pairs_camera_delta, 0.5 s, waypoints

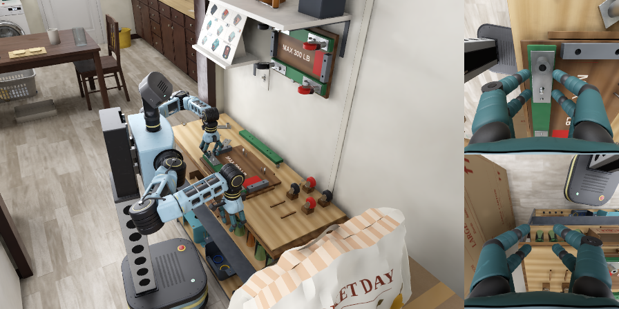R 0 253 1342, 0 82 57, -51 -49 71, 33, tips 19 -25 131, 19 25 131, -19 25 131, -19 -25 131. L -107 -8 1859, -1 83 56, 87 -27 42, 32, tips 19 24 131, 19 -25 131, -19 -24 131, -19 25 131. Base. Camera 1129, 1 -82 -57

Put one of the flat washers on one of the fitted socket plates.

R: position x=+0 y=+0 z=+0 rotation rx=+0.0 ry=+0.0 rz=+0.0 thumb thumb_x=+0 thumb_y=-1 thumb_z=+0 index index_x=+0 index_y=+0 index_z=+0 middle middle_x=+0 middle_y=+0 middle_z=+0 ring ring_x=+0 ring_y=+0 ring_z=+0 | L: position x=-31 y=-54 z=+68 rotation rx=+0.2 ry=-0.2 rz=-0.1 grip=-26 thumb thumb_x=+0 thumb_y=-13 thumb_z=-2 index index_x=+0 index_y=+18 index_z=-4 middle middle_x=+0 middle_y=+16 middle_z=-3 ring ring_x=+0 ring_y=-17 ring_z=-3 | base forward=+0 left=+0 turn_left=+0.0
